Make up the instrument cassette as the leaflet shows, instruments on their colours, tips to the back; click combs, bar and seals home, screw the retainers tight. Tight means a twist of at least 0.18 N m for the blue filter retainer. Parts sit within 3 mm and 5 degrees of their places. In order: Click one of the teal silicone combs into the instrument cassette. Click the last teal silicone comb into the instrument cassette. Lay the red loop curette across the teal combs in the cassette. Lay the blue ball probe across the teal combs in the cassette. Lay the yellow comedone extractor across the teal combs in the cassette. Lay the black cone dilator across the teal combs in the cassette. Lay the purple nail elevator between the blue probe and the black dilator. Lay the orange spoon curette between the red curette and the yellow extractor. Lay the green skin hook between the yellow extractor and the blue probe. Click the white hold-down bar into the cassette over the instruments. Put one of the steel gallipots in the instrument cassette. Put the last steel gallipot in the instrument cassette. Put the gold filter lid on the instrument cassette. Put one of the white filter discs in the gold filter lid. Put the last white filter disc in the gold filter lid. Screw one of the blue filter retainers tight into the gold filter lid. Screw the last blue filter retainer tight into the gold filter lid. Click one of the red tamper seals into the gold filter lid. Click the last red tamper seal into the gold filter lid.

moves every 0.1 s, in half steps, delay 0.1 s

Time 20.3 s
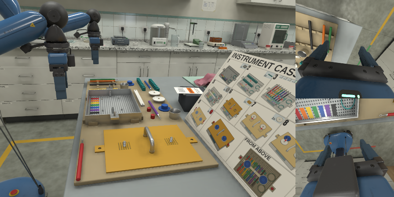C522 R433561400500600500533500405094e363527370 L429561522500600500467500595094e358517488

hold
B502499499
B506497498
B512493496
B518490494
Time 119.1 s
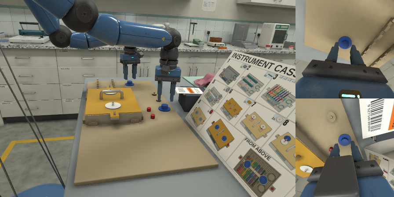C522 R521575431500600500600500497038e454500391 L479577505500600500412501453038e405524474

L498526500
L500526500
L500518498
hold
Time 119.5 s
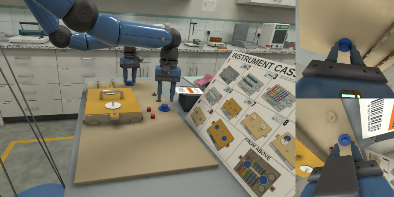C522 R521575431500600500600500497038e454500391 L479583505500600500412500453038e405524474

hold
L498498500500500500462
hold
hold
L500500500
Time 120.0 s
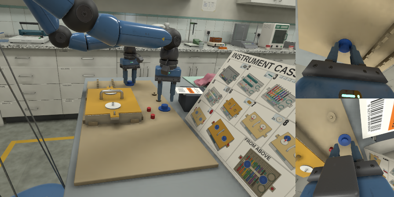C522 R521575431500600500600500497038e454500391 L479583504500600500412500453036e405524474

hold
hold
L500498500
L500492500
L500484498500498500500
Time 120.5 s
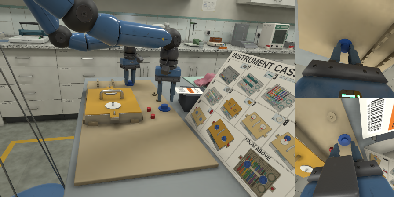C522 R521575431500600500600500497038e454500391 L479583505500600500412500453026e405524474

L495472486500494500500
L492460467500488500500
R498498500 L487458447500482500500
L482464429500476502500
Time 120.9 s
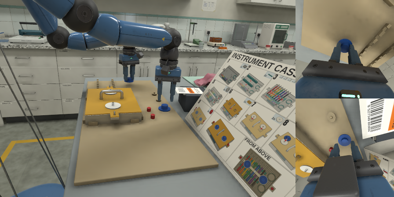C522 R521575431500600500600500497038e454499391 L478576500501600500415501447026e403525472

L479474415500470502500
L478484408498468500500
L476486406498468500500
L476486406500466500500
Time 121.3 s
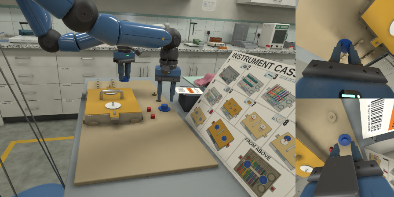C522 R521575431500600500600500497038e454500391 L473571481500600500429500429026e397528466

L478486408500466500500
L478488408498468500500
L478490410498468500500
L479494415498470502500
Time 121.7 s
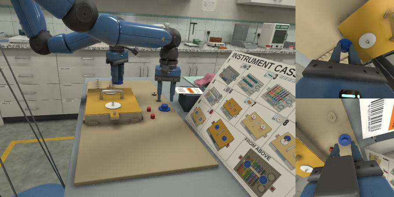C522 R521575431500600500600500497038e454500391 L468568461500600501449501414026e391530460

L482498429498476502500
L485504445500480500500
L490506463500486500500
L495504478498492500500
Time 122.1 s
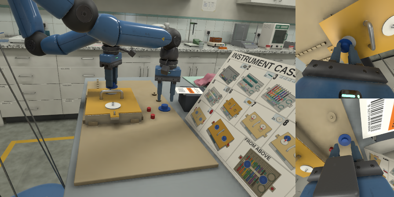C522 R521575431500600500600500497038e454500391 L465568446500600501466501406026e388531456

L499502490
hold
hold
L498502500
L498504500
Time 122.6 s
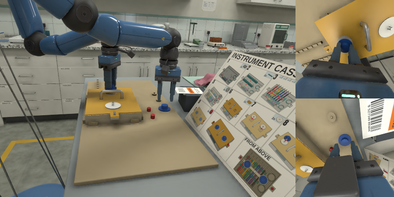C522 R521575431500600500600500497038e454500391 L464569444500600500468500405026e388531456

L500512500
L500518502500508500500
L498514500500544500500
L500504500500582500500
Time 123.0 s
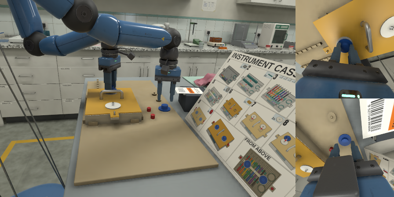C522 R521575431500600500600500497038e454500391 L464571444500600500465500406026e387531456

L500502500500600500500
L500504500500604500500
L500504500500604500500
L498504500500606500500
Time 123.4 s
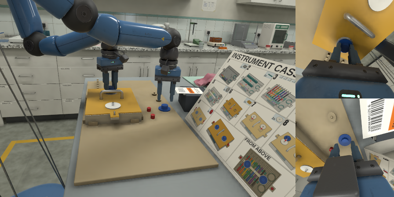C522 R521575431500600500600500497038e454500391 L464572445500600500414500450026e387531456

L498502500500606500500
L498502500500604500500
L498502500500604500500
L498502500500606500500
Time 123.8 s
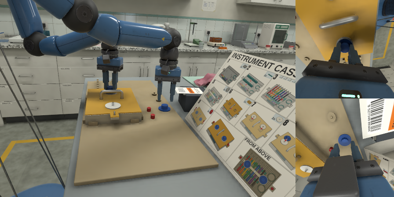C522 R521575431500600500600500497038e454500391 L464572445500600500403500526026e387531456

L498502500500606500500
L498502500500604500500
L498502500500604500500
L498502500500606500500
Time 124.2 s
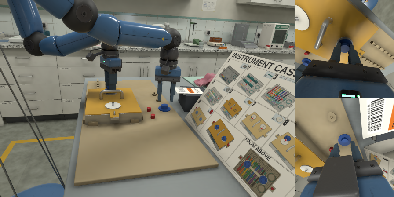C522 R521575431500600500600500497038e454500391 L464572444500600500450500587026e387531456

L498502500500606500500
L498502500500604500500
L498502500500604500500
L498502500500604500500
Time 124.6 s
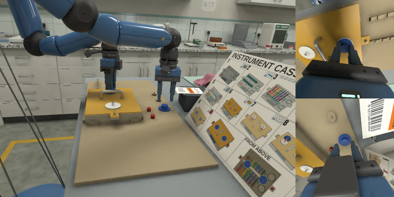C522 R521575431500600500600500497038e454500391 L464572444500600500527500596026e387531456

L498502500500604500500
L498502502500606500500
L498502502500606500500
L498502502500604500500
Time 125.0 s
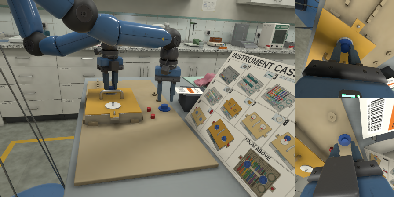C522 R521575431500600500600500497038e454500391 L464572444500600500587500549026e387531456

L498502500500604500500
L498502500500604500500
L500502500500604500500
L500502500500604500500
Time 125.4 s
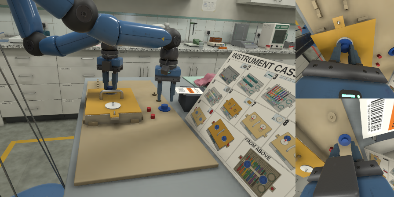C522 R521575431500600500600500497038e454500391 L464572444500600500596500472026e387531456

L500502500500604500500
L500502500500604500500
L500502500500606500500
L500502500500598500510
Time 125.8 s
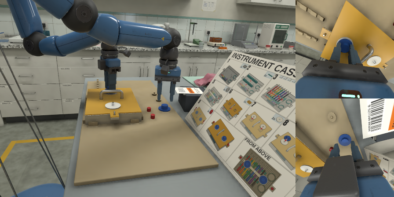C522 R521575431500600500600500497038e454500391 L464572444500600500548500412026e387531456

L500502500500560500509
L500502500500522500500
hold
hold
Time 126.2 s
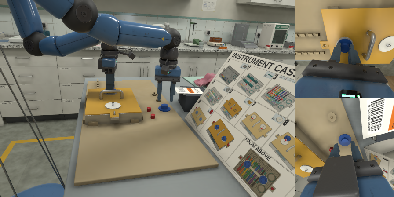C522 R521575431500600500600500497038e454500391 L464572444500600500503500400026e387531456

hold
L500500500
hold
hold
L500498500500454500500
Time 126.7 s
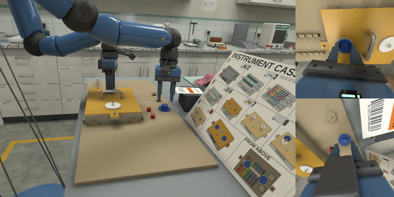C522 R521575431500600500600500497038e454500391 L464572444500600500503500400035e387531456

L500498500500406500500
L500500500500390500500
L500500500500392500500
L498500500500392500500
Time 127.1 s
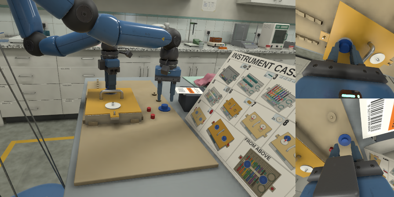C522 R521575431500600500600500497038e454500391 L464572444500600500555500417035e387531456

L498498500500390500500
L500498500500390500500
L500500500500390500500
L500500500500390500500
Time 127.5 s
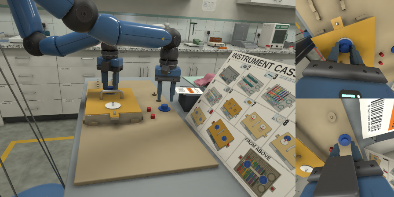C522 R521575431500600500600500497038e454500391 L464572444500600500599500485035e387531456

L500500500500392500500
L500498500500392500500
L498498500500390500500
L498500500500390500500
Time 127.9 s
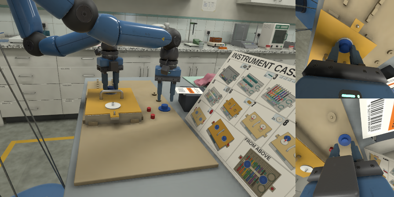C522 R521575431500600500600500497038e454500391 L464572445500600500578500563035e387531456

L500500500500392500500
L500500500500390500500
L500500500500390500500
L500500500498392500500
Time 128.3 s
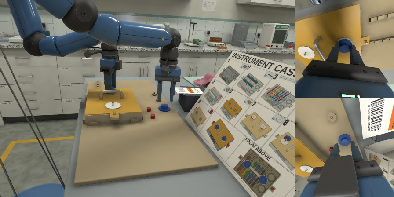C522 R521575431500600500600500497038e454500391 L464572445500600500505500600035e387531456

L500498498498392500500
L500498500500390500500
L500498500500390500500
L498500500500390500500
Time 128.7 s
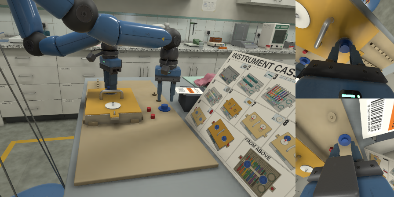C522 R521575431500600500600500497038e454500391 L464572444500600500430500571035e387531456

L498500500500398500500
L500500500500438500500
L500498500500478500500
hold
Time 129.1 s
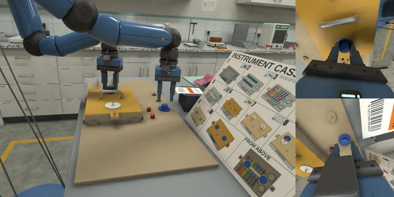C522 R521575431500600500600500497038e454500391 L464572444500600500401500511035e387531456

L500500500500500500465
hold
hold
hold
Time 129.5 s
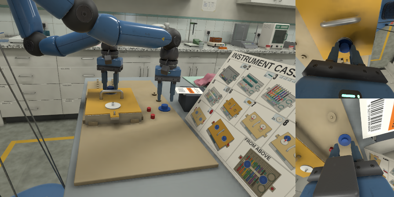C522 R521575431500600500600500497038e454500391 L464572445500600500400500509035e387531456

hold
hold
L500498500500508498500
L500498500500546500500
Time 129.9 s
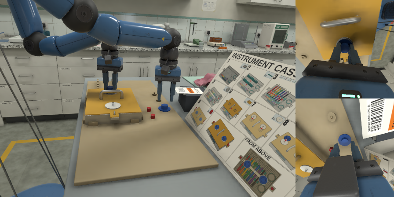C522 R521575431500600500600500497038e454500391 L464572445500600500400500509027e387531456

L500498500500588500500
L500498500500606500500
L500498498500610500500
L500498498500610500500
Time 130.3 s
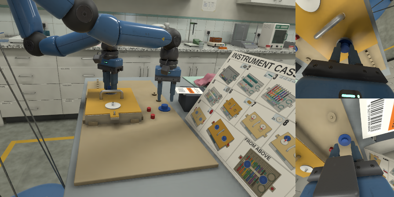C522 R521575431500600500600500497038e454500391 L464572445500600500420500560027e387531456

L498498500500610500500
L498498500500608500500
L500498500500608500500
L500498500500610500500
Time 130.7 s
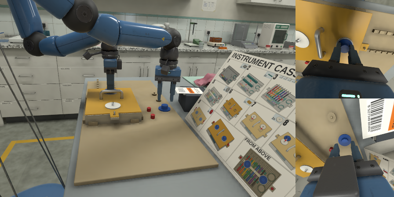C522 R521575431500600500600500497038e454500391 L464572444500600500490500600027e387531456

L500498500500610500500
L498498500500610500500
L498498500500610500500
L500498500500610500500
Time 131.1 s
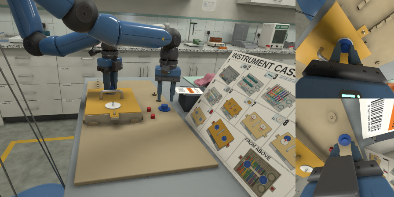C522 R521575431500600500600500497038e454500391 L464572444500600500568500574027e387531456

L500498500500610500500
L500498500500608500500
L498498500500608500500
L498498500500610500500
